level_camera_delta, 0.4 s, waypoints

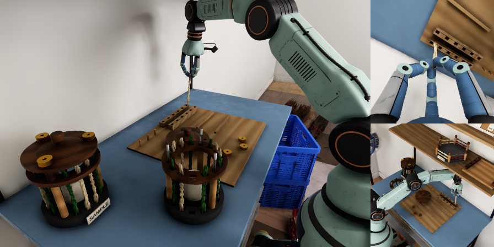R 25 267 981, -8 99 11, -50 6 -86, 2, tips 0 -6 146, 10 4 147, -10 4 147. Base. Camera 1258, 0 47 88, 100 0 0

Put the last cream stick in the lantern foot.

R523479359495530501498t500503499i492497496m508498497 B500500500
